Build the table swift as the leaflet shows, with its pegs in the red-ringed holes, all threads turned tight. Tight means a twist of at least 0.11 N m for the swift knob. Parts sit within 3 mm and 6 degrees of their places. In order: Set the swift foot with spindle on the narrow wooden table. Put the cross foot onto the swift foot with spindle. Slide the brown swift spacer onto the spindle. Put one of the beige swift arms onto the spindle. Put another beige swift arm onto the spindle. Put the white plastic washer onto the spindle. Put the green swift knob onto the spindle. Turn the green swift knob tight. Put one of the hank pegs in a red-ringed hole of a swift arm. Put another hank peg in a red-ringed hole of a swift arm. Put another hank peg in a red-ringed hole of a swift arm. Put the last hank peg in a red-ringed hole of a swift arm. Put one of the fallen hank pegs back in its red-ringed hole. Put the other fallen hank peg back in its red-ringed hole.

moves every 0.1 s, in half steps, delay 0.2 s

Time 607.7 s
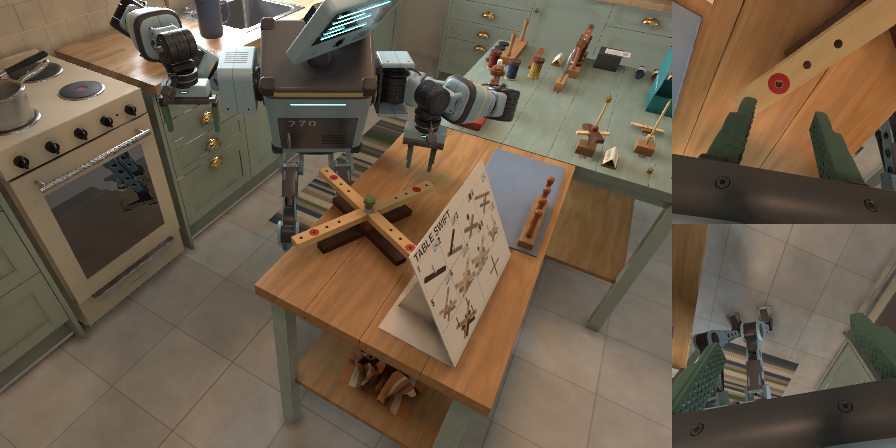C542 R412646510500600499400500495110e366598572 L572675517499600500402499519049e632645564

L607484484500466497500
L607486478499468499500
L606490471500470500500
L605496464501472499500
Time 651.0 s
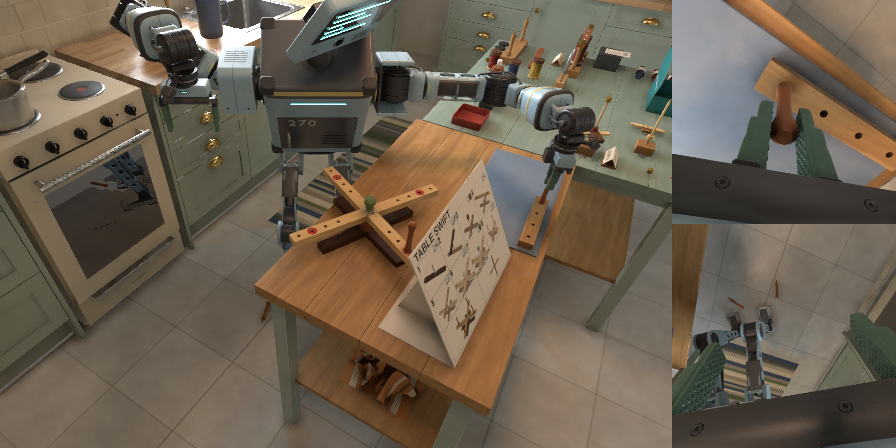C542 R412646510500600499400500495110e366597572 L668690519500600500483500402020e638648589

L464464503500492500500
L439468504500488500500
L415472504500482500500
L402476505501480501500
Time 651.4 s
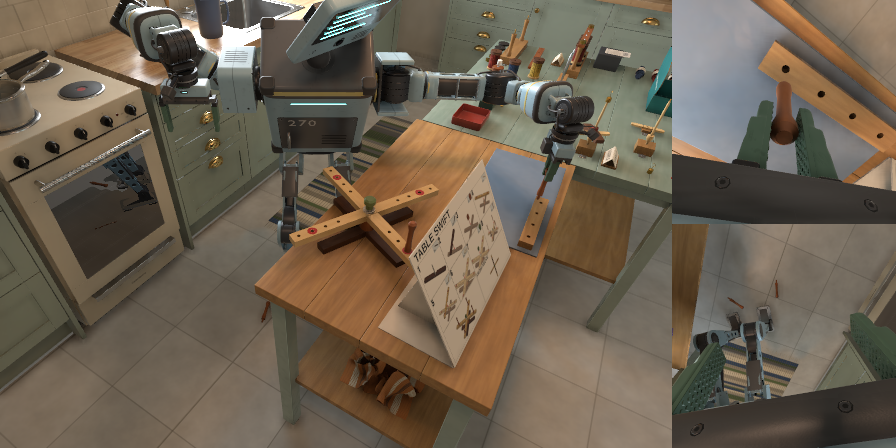C542 R412646510500600499400500495110e366597572 L662683519501600500487500401020e638648590

L399476505500480503500
L399476505499480501500
L399476505499480501500
L398478504500478503500
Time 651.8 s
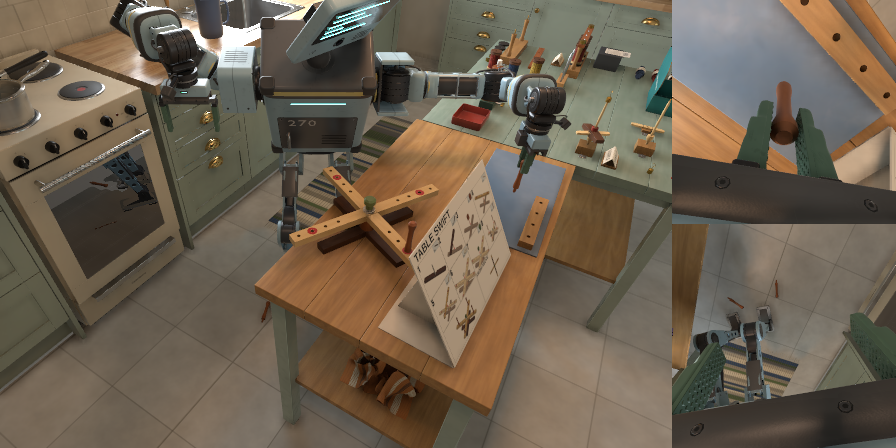C542 R412646510500600499400500495110e366597572 L638677521501600500503500400020e638648594

L398480501501478501500
L397482496501480501500
L396486492500480503500
Re500500500 L396488489500478503500e495482453
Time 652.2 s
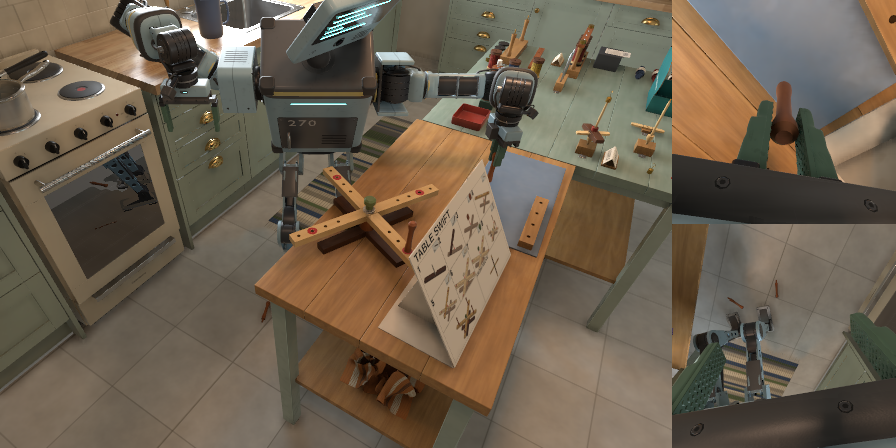C542 R412646510500600499400500495110e366597572 L616672521501600500519500402020e638646589

L397490488501478501500
L399492484499480501500
L399496481499480501500
L399498478501480501500
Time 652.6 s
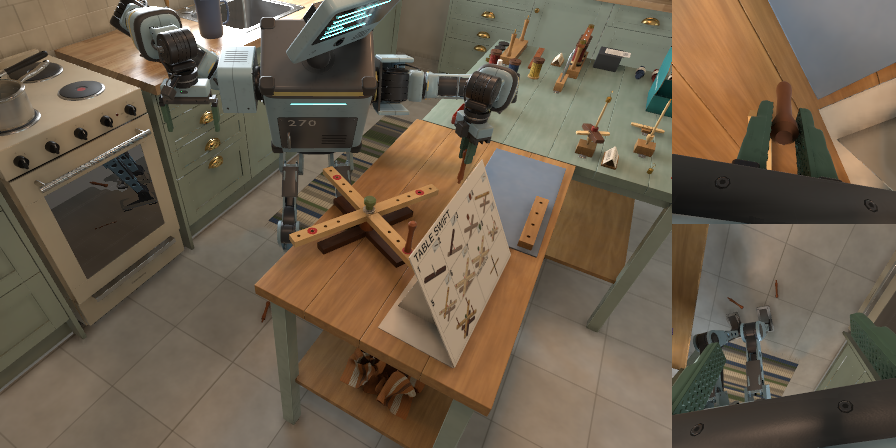C542 R412646510500600499400500495110e366597572 L594670519501600500534500406020e636642577

L405500478501480501500e471476424
L423502481499484501500e474478442
L444500486499488501500e479482459
L472500493
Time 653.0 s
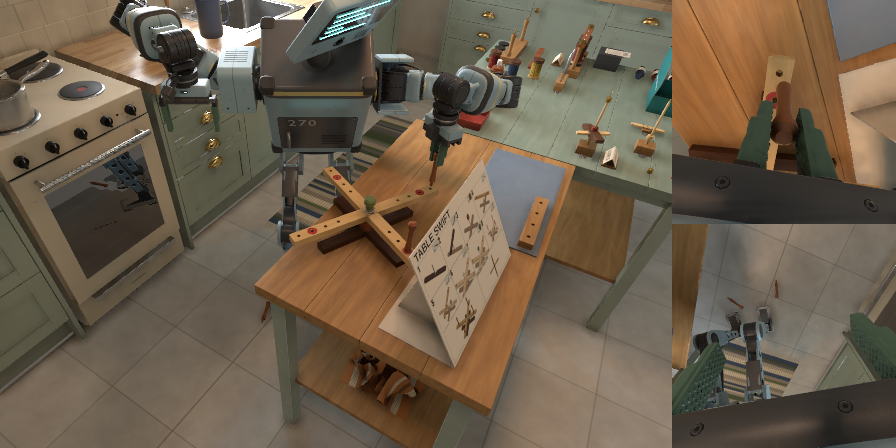C542 R412646510500600499400500495110e366597572 L574670514501600500547500412020e630638562

L492498497
L500500500
hold
L500502500
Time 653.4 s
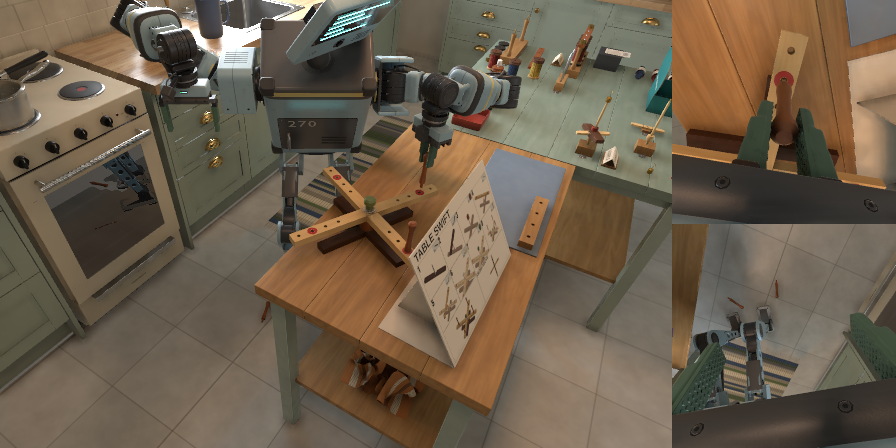C542 R412646510500600499400500495110e366598572 L570670513500600500549500413020e629637559

L499510499
L499520499
L499522499
L500518500
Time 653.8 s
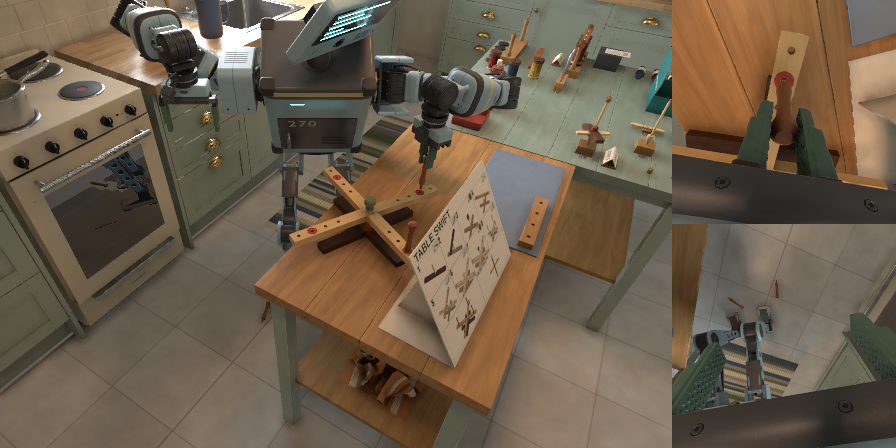C542 R412646510500600499400500495110e366598572 L570672513500600500549500413020e629637559

L500514500
L500514500
hold
hold
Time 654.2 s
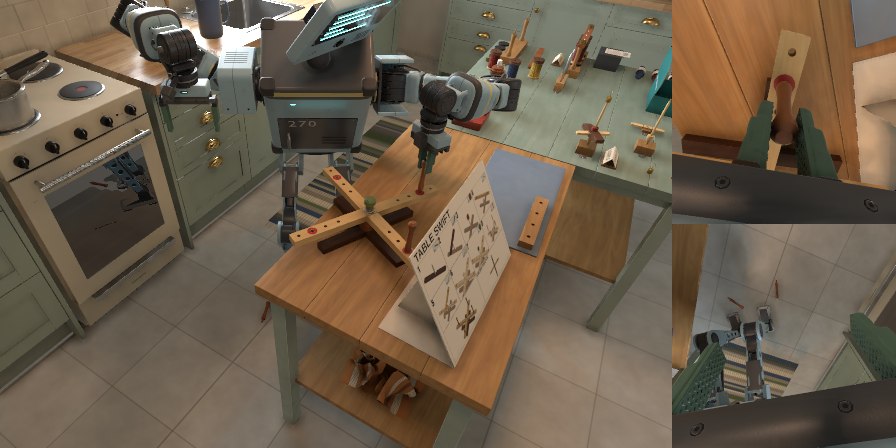C542 R412646510500600499400500495110e366598572 L570676513500600500549500413020e629639559

L500500500
hold
L500502500
L500508500
L499512501
L497510503500498500500
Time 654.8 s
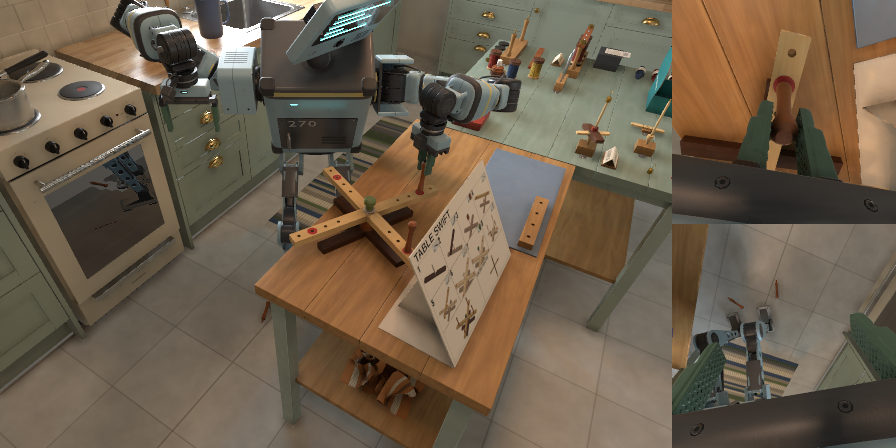C542 R412646510500600499400500495110e366598572 L570677513500600500549500413020e629639559

L498504504500496500500
L498500504500496500500
L497500506500496500500
L497500506500496500500
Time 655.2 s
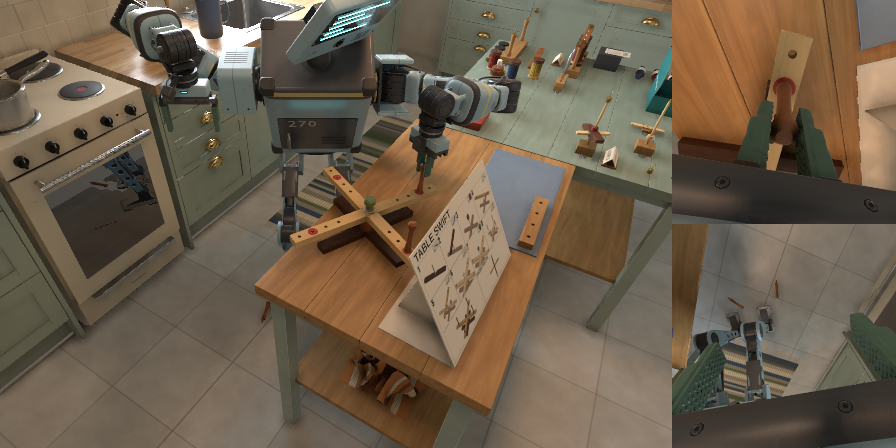C542 R412646510500600499400500495110e366598572 L570678514500600500551500414020e629640560

L497500506500496500500
hold
hold
hold
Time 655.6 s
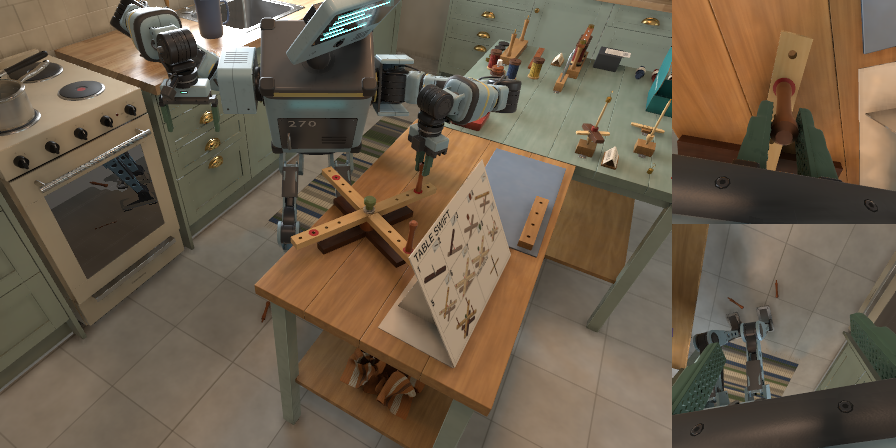C542 R412646510500600499400500495110e366598572 L569678515500600500553500415020e630640560

hold
L499502499
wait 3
L500500500500500500520
hold
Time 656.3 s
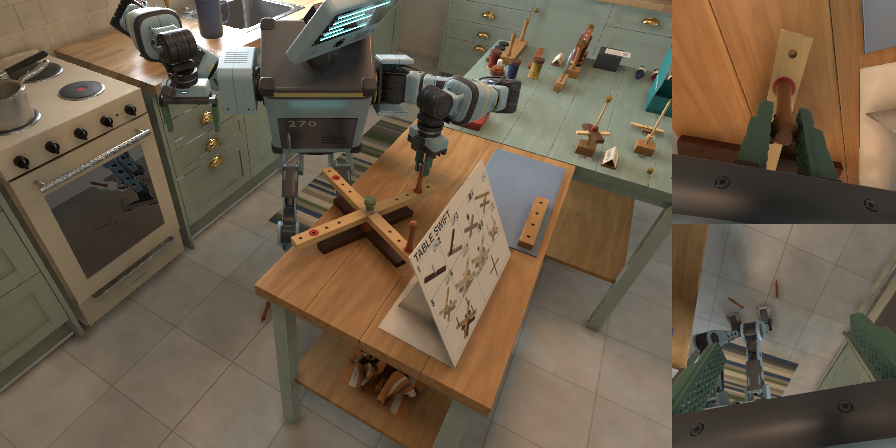C542 R412646510500600499400500495110e366598572 L569678514500600500553500415020e629640559

hold
hold
hold
hold
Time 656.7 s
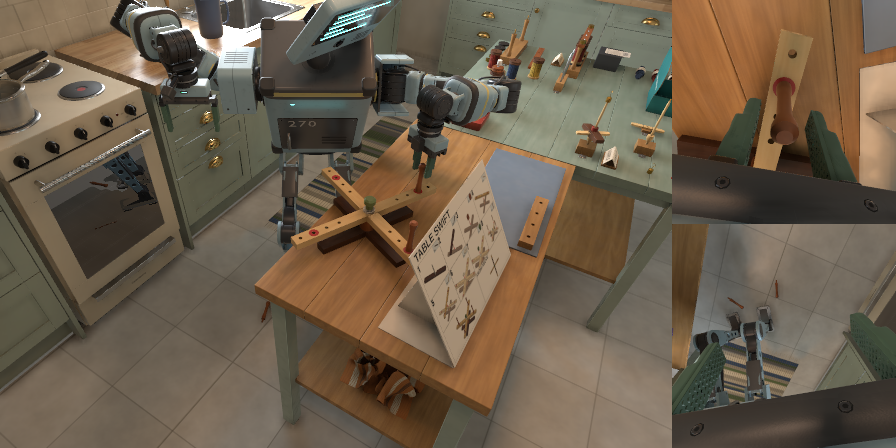C542 R412646510500600499400500495110e366598572 L569678514500600500553500415040e629640559

R500500500500500500460 L500480500
R500500500500500500460 L500460500
R500500500500500500460 L500450500
R500500500500500500460 L500448500
R500500500500500500466 L500446500
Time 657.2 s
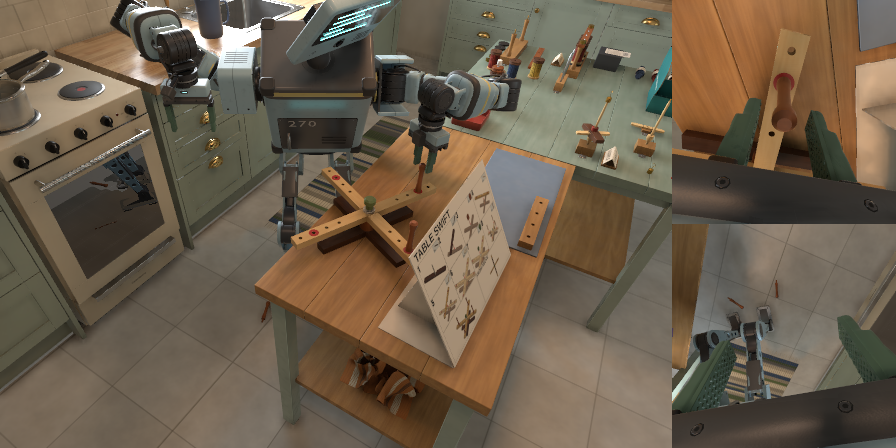C542 R412646510500600499400500495076e366598572 L569671515500600500553500415040e629638559

L500446500e492474494
L500452500e493476495
L499462499e493480495
L501480499e494488497
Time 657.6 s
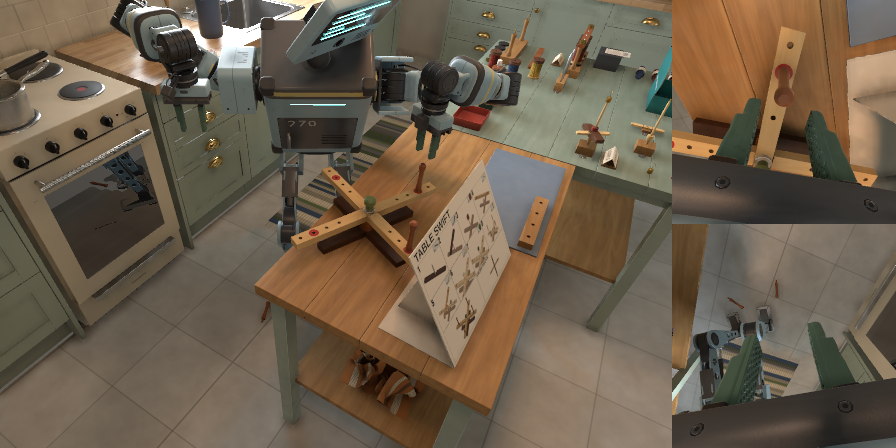C542 R412646510500600499400500495042e366597572 L569660515500600500553500415040e627633557

L500492500e499496499
hold
L500502500
hold
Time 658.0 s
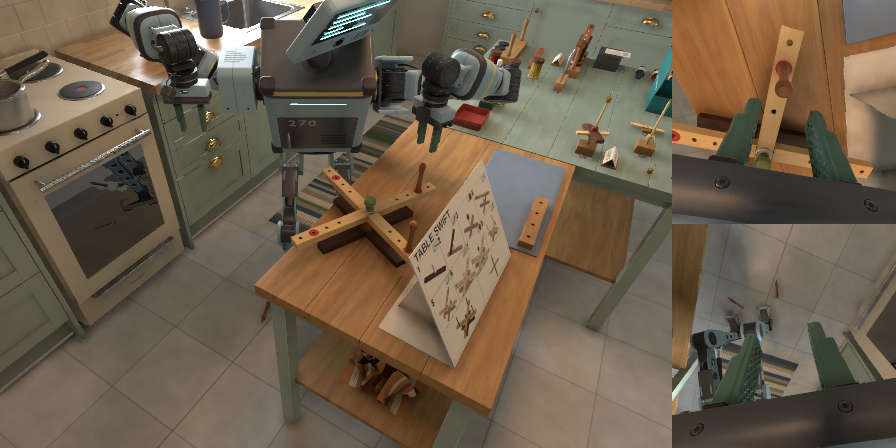C542 R412646510500600499400500495042e366597572 L569657515500600500553500415040e626631557

hold
B496500500
B484500500
B469500500
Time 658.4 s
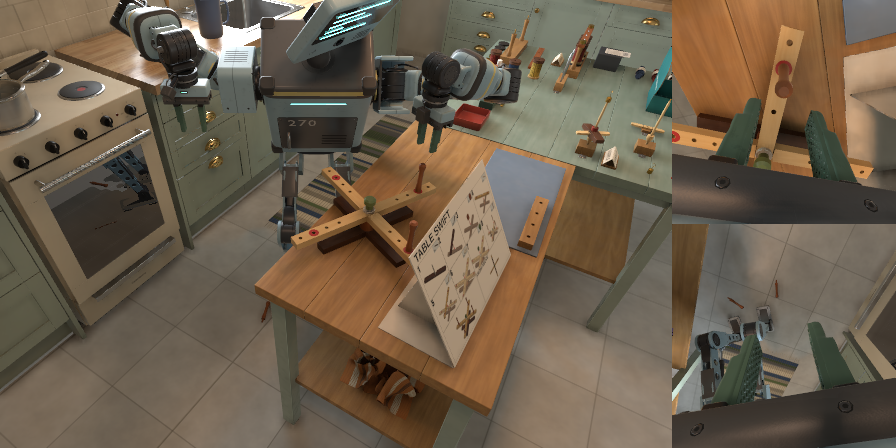C542 R412646510500600499400500495042e366597573 L569657515500600500553500415040e627631557

B456500500
B448500500
B448500500
B456500500
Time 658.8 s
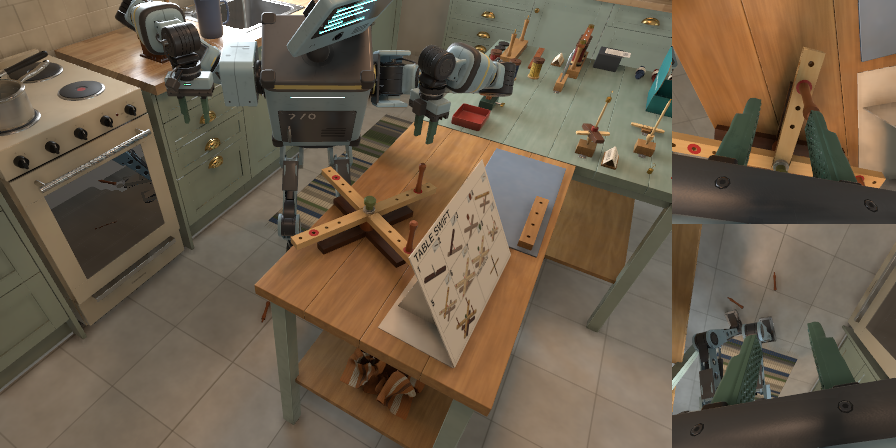C542 R411646528500600499400500495042e365597590 L568657532500600500553500415040e626631575

B468500500
B484500500
hold
hold
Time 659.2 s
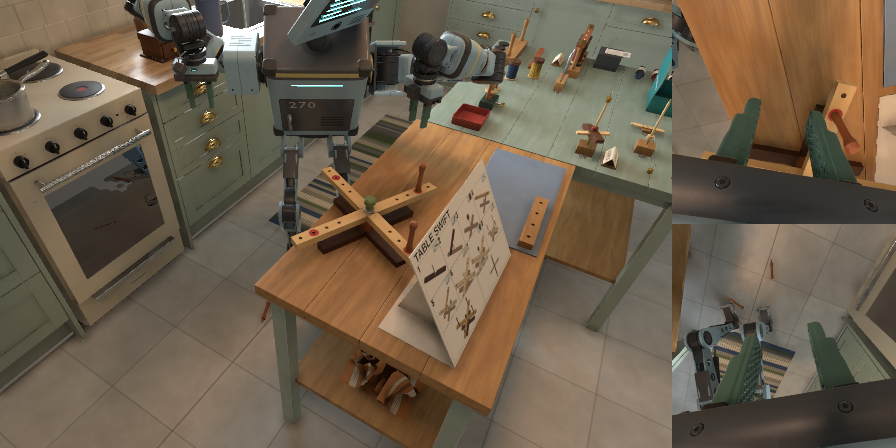C542 R411646544500600499400500495042e364597605 L567657548500600499553499415040e625631590

hold
hold
hold
hold
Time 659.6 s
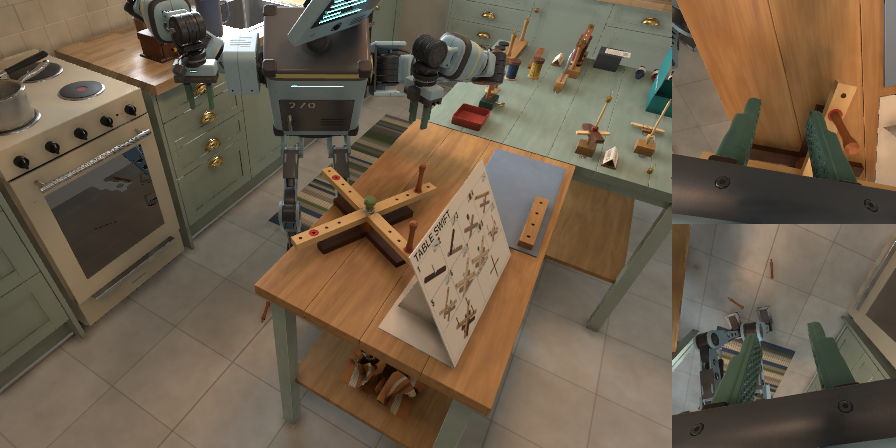C542 R411646542500600499400500495042e364597604 L567657546500600500553500415040e625631589

hold
E497500
E483500
E459500
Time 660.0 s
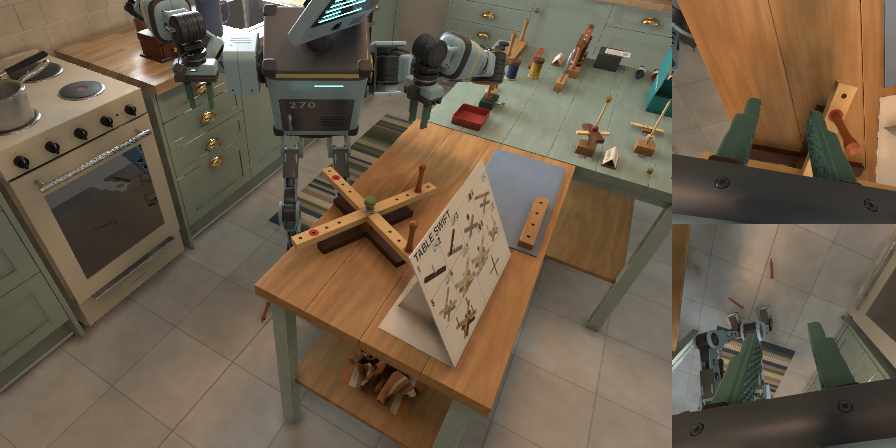C542 R411646542500600499400500495042e364597604 L567657547500600500553500415040e625631589

E429500
E399500
E374500
E354500
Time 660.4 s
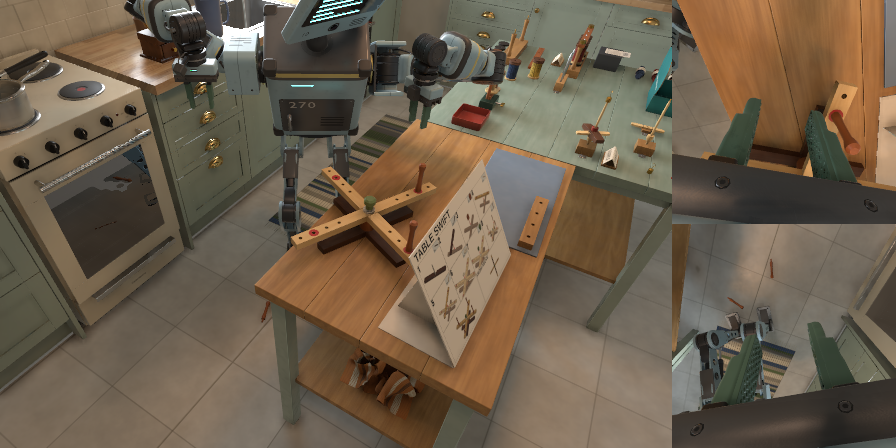C542 R411646542500600499400500495042e364597604 L567657547500600500553500415040e625631589

E341500
E336500
E339500
E350499
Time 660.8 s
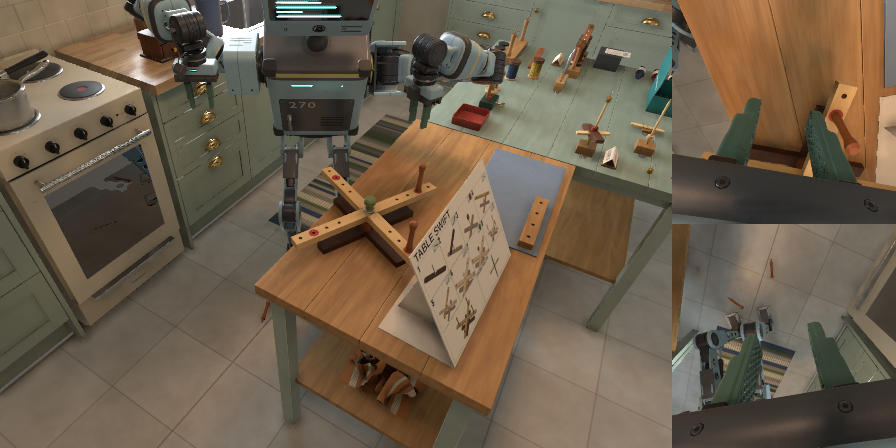C542 R411646542500600499400500495042e364597604 L567657547500600500553500415040e625631589

E369499
E393500
E423500
E455500
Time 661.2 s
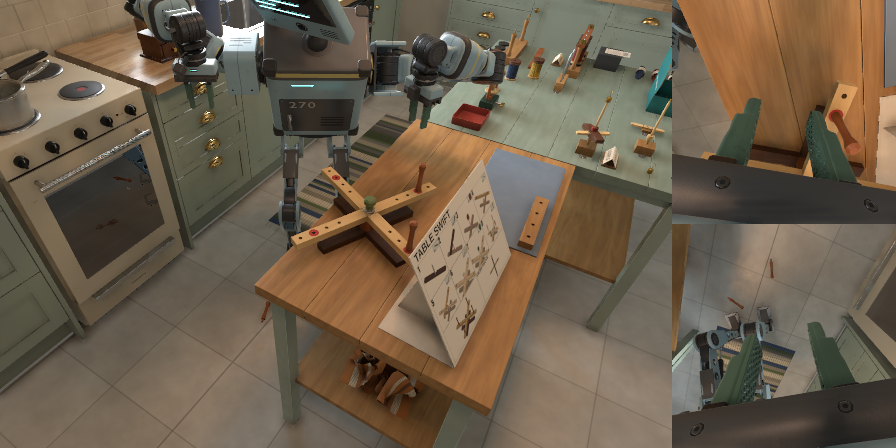C542 R411646542500600499400500495042e364597604 L567657547500600500553500415040e625631589

hold
hold
hold
hold
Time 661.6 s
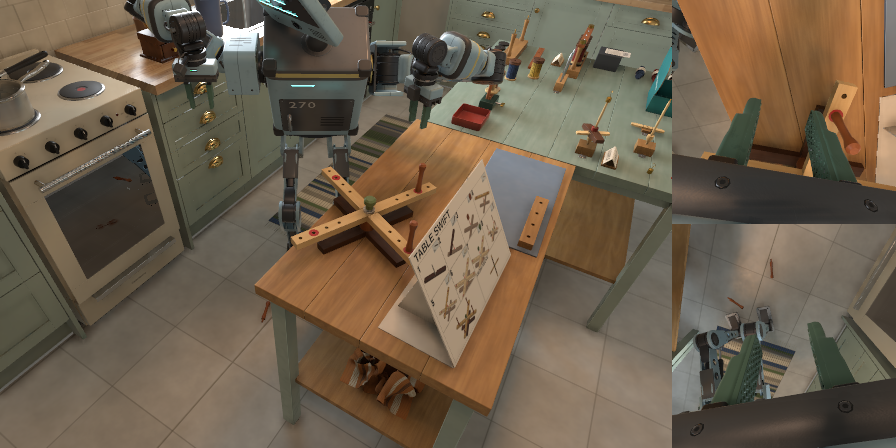C542 R411646542500600499400500495042e364597604 L567657547500600500553500415040e625631589

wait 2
R484516494498494496500
R465536485495486490500
R449556479491480486500
R440570474488478484500
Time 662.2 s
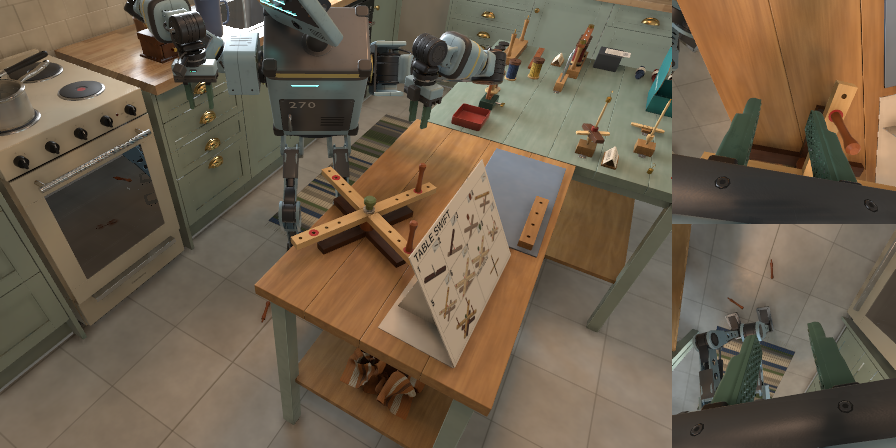C542 R408649542502600498400502492042e360602605 L567657547500600500553500415040e625631589

R440578474486482482500
R447582475482484481500
R457582476481488483500
R466582475481490483500
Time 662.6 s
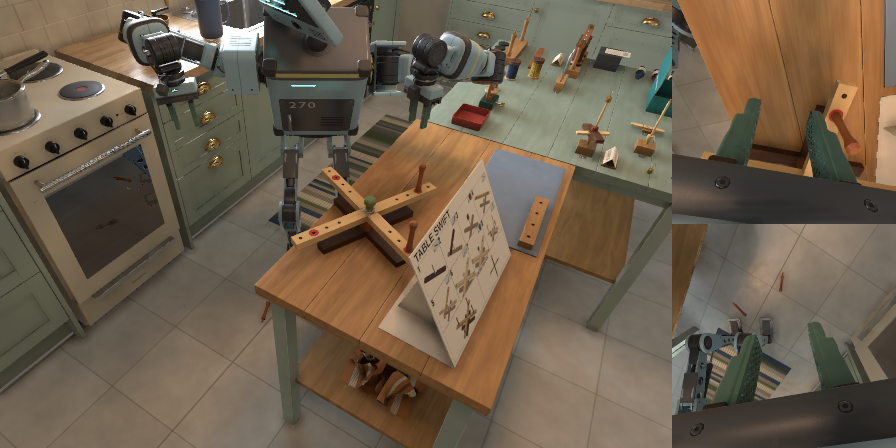C542 R397662537514599491403511478042e350620607 L567657547500600500553500415040e625631589

R477586472479492481500e493678507
R487594470475494480500e512670516
R497596468473496479500e524646527
R512590462470496479500e533622526
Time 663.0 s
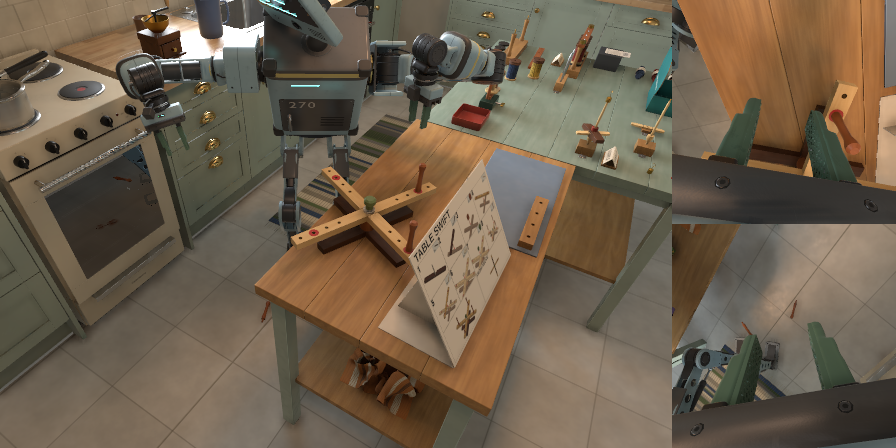C542 R389683530531592476408522467042e345665611 L567657547500600500553500415040e625631589

R531584456470496479500
R548576452469496481500
R562562448469498481500
R572548446469498481500
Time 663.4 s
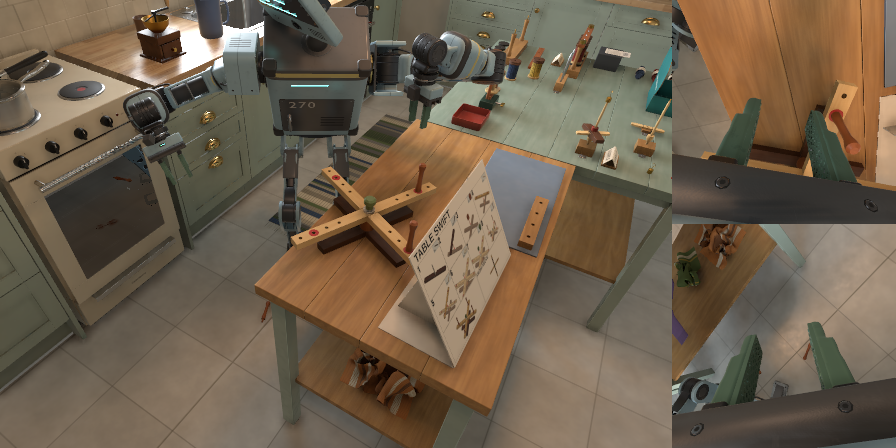C542 R393703522545579459414528458042e353688615 L567657547500600500553500415040e625631589

R582534444468496482500
R590520443466496484500
R594504445468496485500
R597492447471496485500e563558462
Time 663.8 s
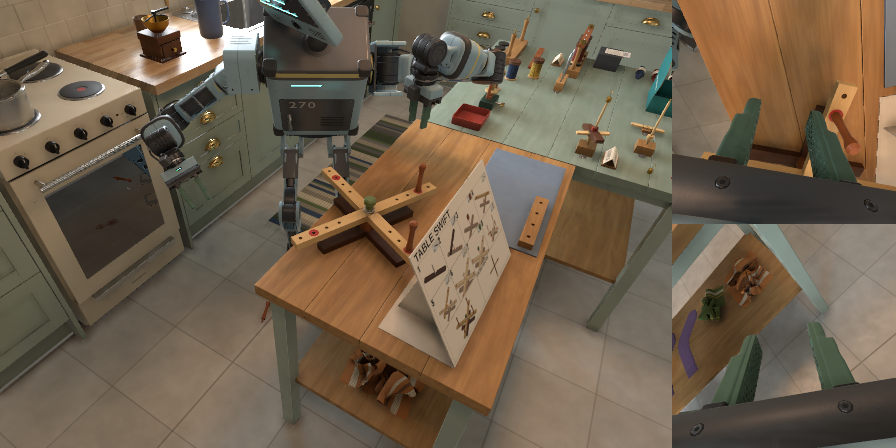C542 R409713510556561444419528449042e363703612 L567657547500600500553500415040e625631589

R598480450472496486500e565552459
R598472453472498486500
R595464456472498489500
R593458462474496490500
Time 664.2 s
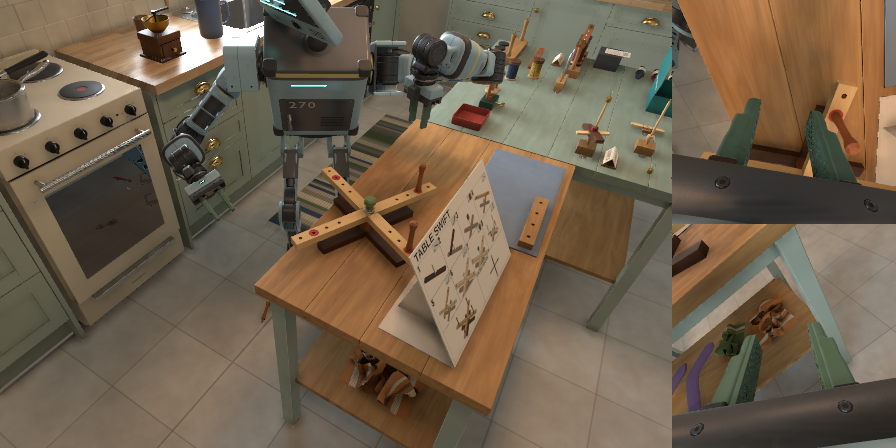C542 R428712500563544436423525441042e374712606 L567657547500600500553500415040e625631589

R593450467474496490500
R590444473474496490500
R588438476474496490500
R586436478474498490500
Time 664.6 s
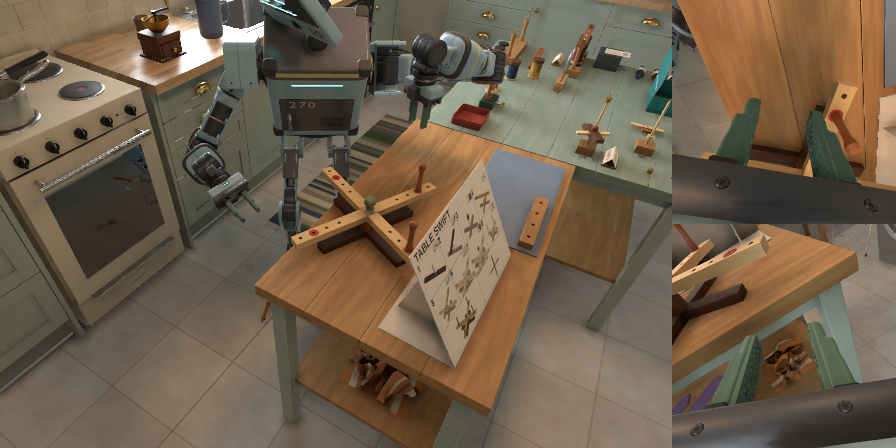C542 R451702490568522430426517434042e391720594 L567657547500600500553500415040e625631589

R584432483474498490500e570512463
R583428491477496490500e569508465
R579424495477496490500e564502463
R576422498475498492500
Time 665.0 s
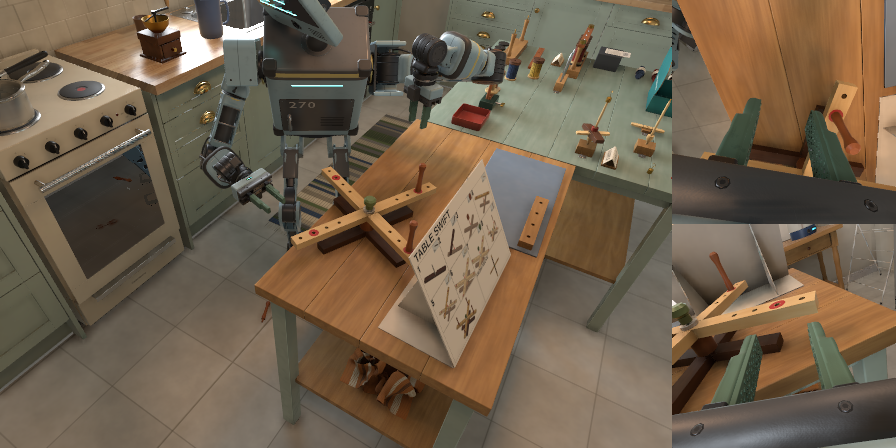C542 R470687485570504429429509430042e405722585 L567657547500600500553500415040e625631589

R567432500480498493500
R552446501484498494500
R531470501490498496500
R511490499
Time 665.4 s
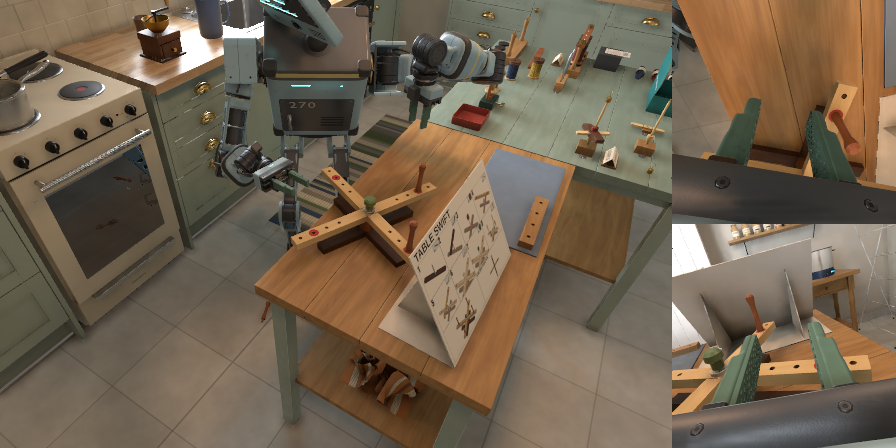C542 R486672485572488431431501428042e417721578 L567657547500600500553500415040e625631589

R500498500
hold
hold
B500499495
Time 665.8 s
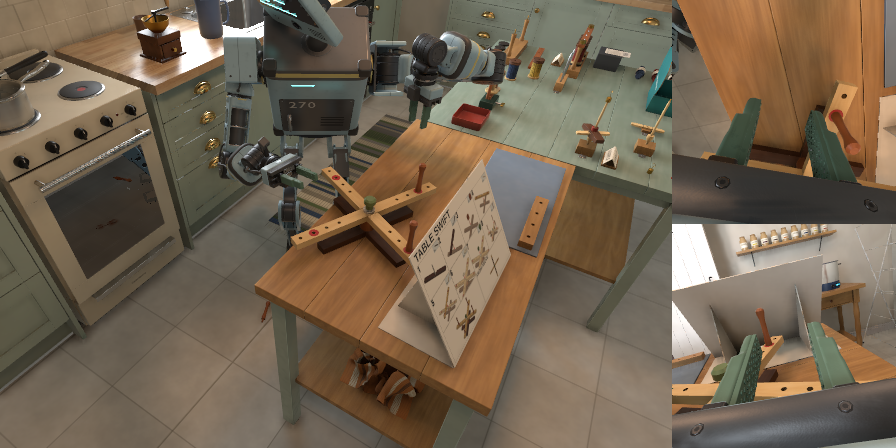C542 R489669485572485432431500427042e418721578 L567657547500600500553500415040e625631589

B500495483
B499491468
B497487455
B496483444
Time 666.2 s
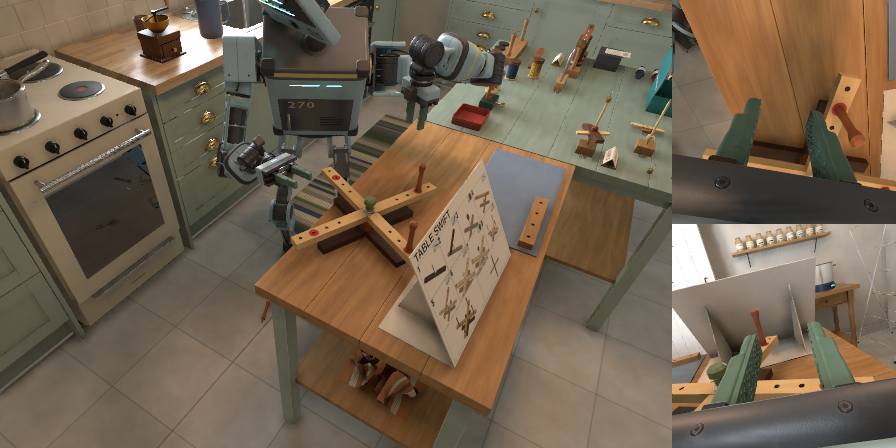C542 R482669485570485430429500430042e416721579 L563657544500600500550500413040e623631586

B496481435
B496480430
B495480428
B495480431
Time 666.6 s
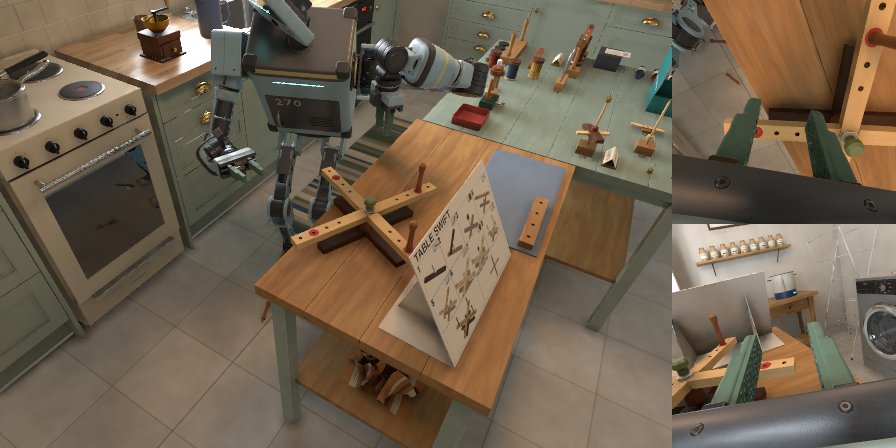C542 R441669492554485417416500446042e394721599 L532657533500600500531500405040e598631560

B496482436
B497485445
B497488456
B498491470
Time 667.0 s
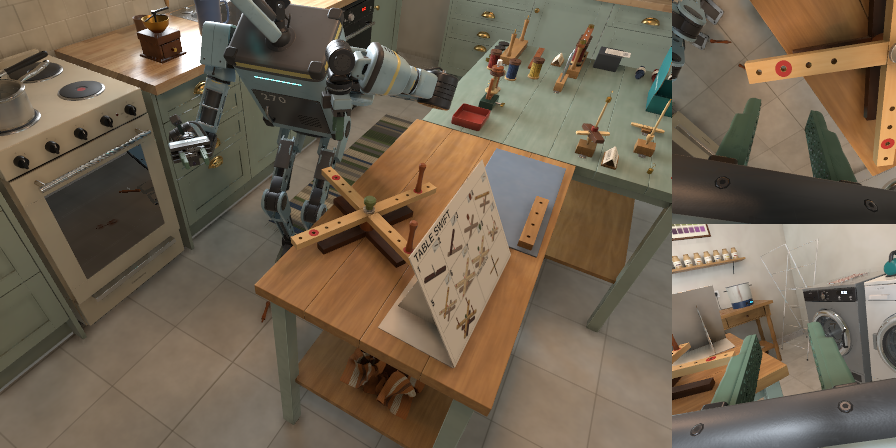C542 R407669504538485409408500461042e382721615 L504657529500600500514500401040e577631546

B499495485
B501498491
B505498483
B509494466
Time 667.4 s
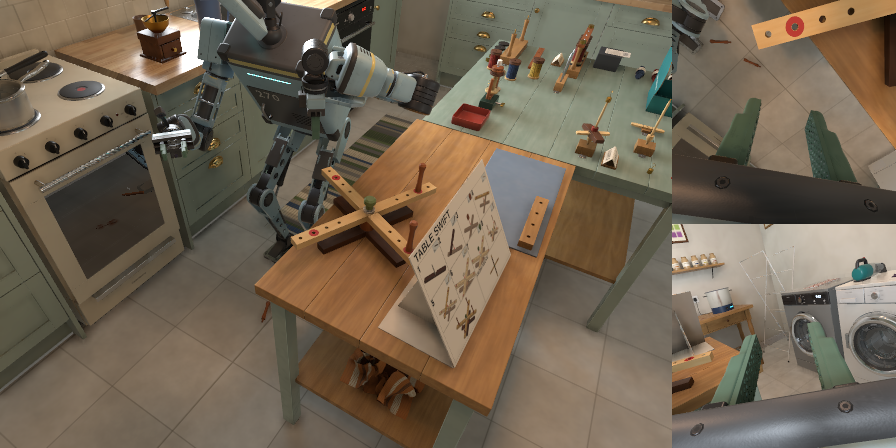C542 R393669512531485406405500469042e375721627 L491657528500600500506500400040e562631538

B512490450
B514488440
B515488435
B514488435
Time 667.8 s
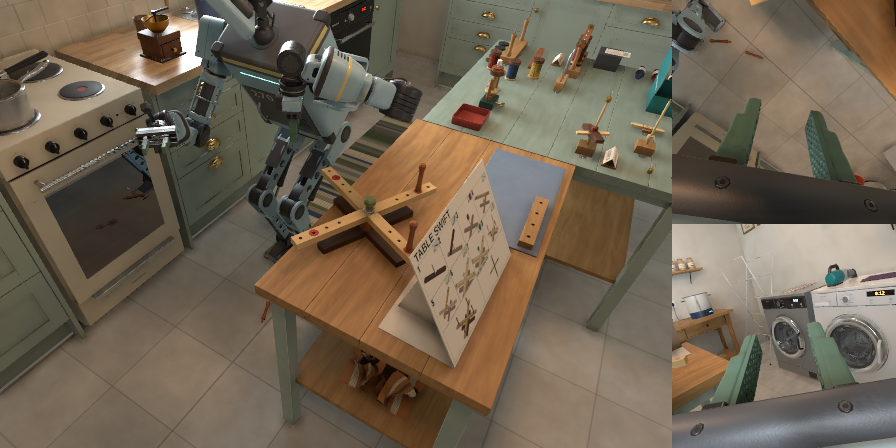C542 R369669521517485403402500482042e368721637 L469657524500600500492500400040e541631523

B513488440
B511490450
B508494465
B504497482
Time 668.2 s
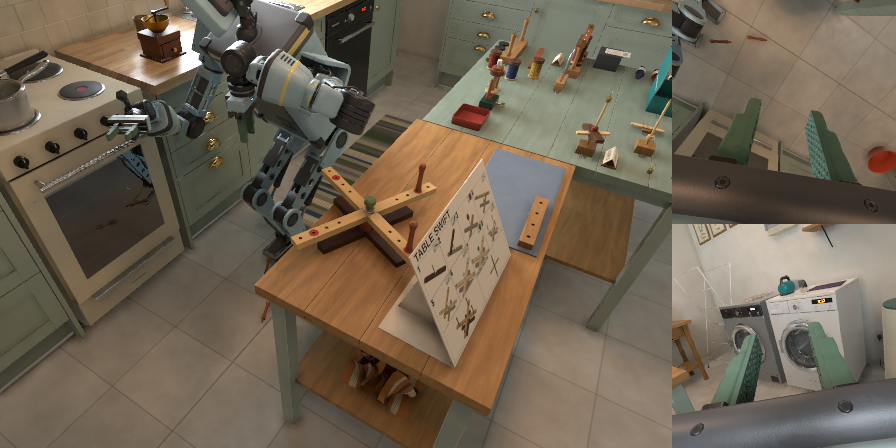C542 R340669538500485401400500500042e360721653 L439657523500600500474500403040e510631510

hold
hold
hold
hold
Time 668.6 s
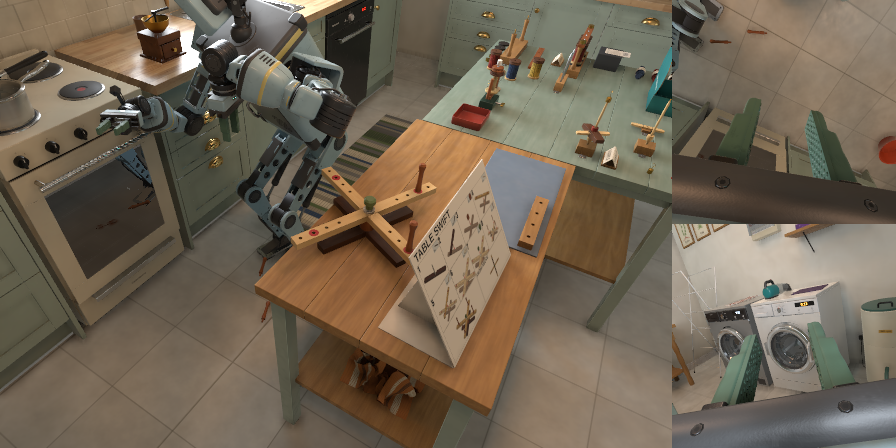C542 R336669542497485401400500503042e359721656 L434657523500600500471500404040e504631508

hold
hold
E502500
E516502
E542506
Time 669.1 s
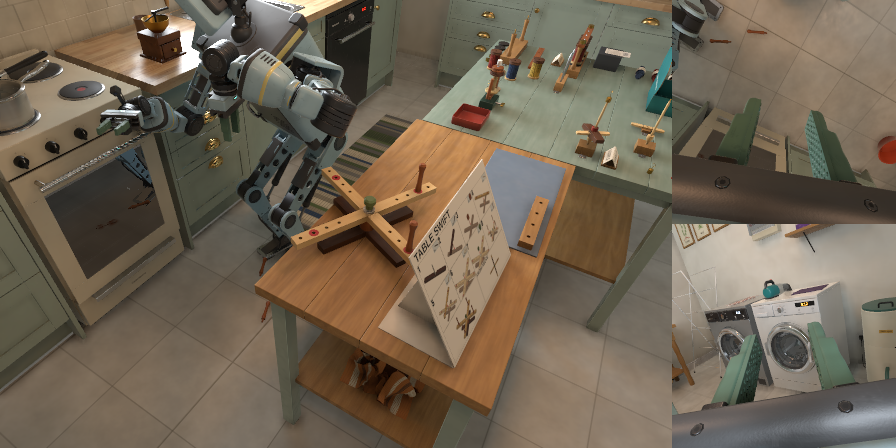C542 R336669541497485401400500503042e359721656 L434657523500600500471500404040e504631508

E574510
E605514
E630517
E648519
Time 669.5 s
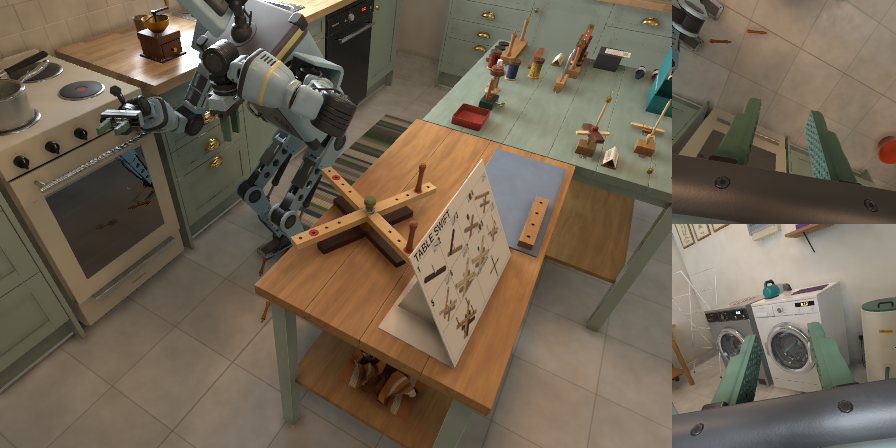C542 R336669541497485401400500503042e359721656 L434657523500600500471500404040e504631508

E656520
E653519
E641518
E619515
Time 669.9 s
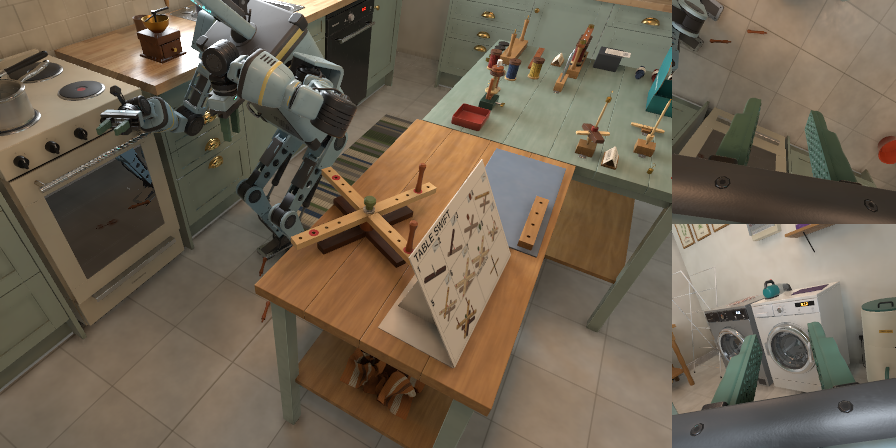C542 R336669541497485401400500503042e359721656 L434657523500600500471500404040e504631508

E590511
E556507
hold
hold
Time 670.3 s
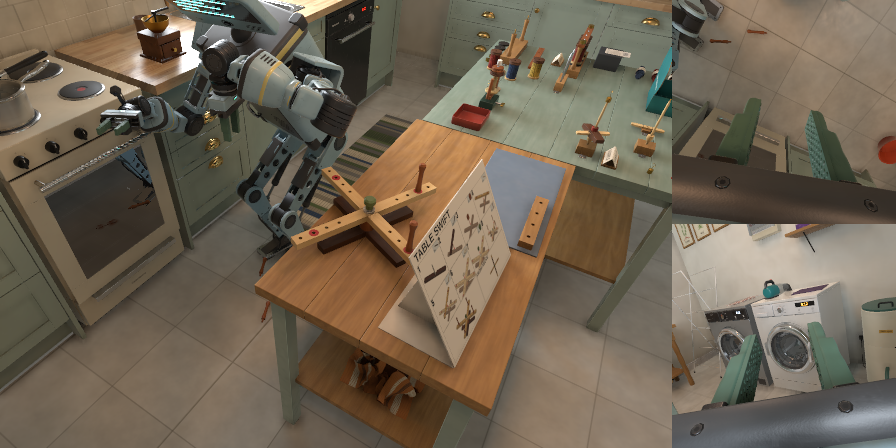C542 R336669541497485401400500503042e359721656 L434657523500600500471500404040e504631508

hold
hold
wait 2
L475510501504498507500
L449520503510496514500
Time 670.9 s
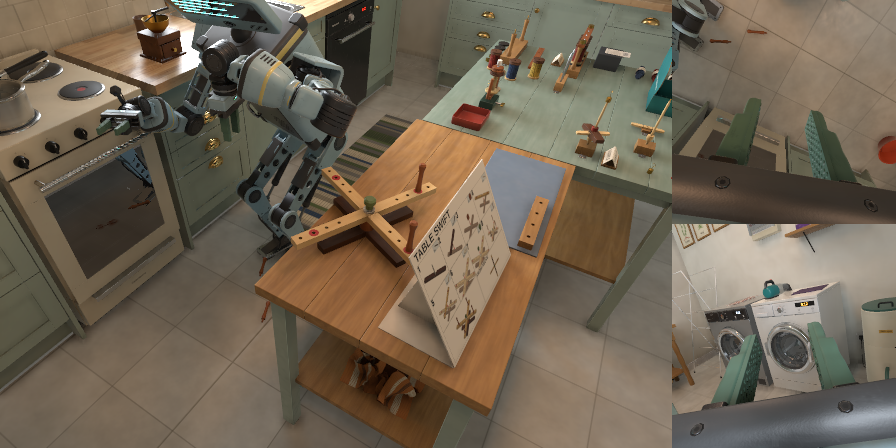C542 R336669541497485401400500504042e359721656 L434657523500600500471500404040e504631508

L421532503517496520500
L405538504518494526500
L399540504519490528500
L396538502521490529500
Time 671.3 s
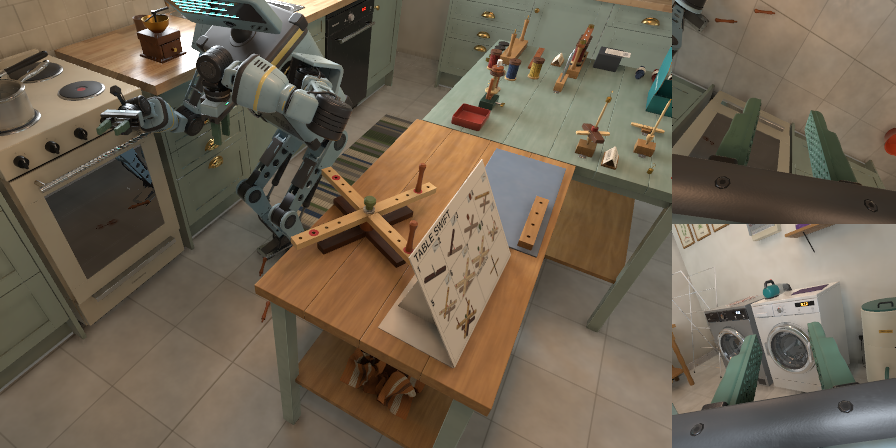C542 R336669541497485401400500504042e359721656 L424661524491599507473504404040e500633507

L396538502521490529500e464528492
L398538502519488530500e467524493
L399536499518486530500
L401532499519486530500
